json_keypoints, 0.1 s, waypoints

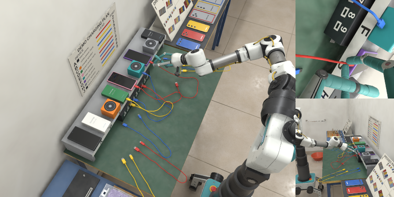R 673 -420 115, 82 1 -57, 57 0 82, 34, tips 0 53 154, 10 4 198, -4 3 199. Base. Camera 223 572 1385, 25 -49 -83, -90 -44 -1
{"arm": {"points": [574.6, -420.6, 184.0, 657.5, -419.8, 93.2, 688.3, -419.6, 137.1], "thumb": [0.0, 53.5, 154.0], "index": [10.4, 3.8, 198.2], "middle": [-3.8, 3.3, 199.2]}, "base": [0.0, 0.0, 0.000]}

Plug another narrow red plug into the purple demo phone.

{"arm": {"points": [574.3, -418.5, 182.5, 658.3, -417.5, 93.2, 687.1, -417.4, 134.3], "index": [7.8, 4.4, 198.2], "middle": [3.4, 1.5, 197.0]}, "base": [-0.1, 0.4, 0.000]}
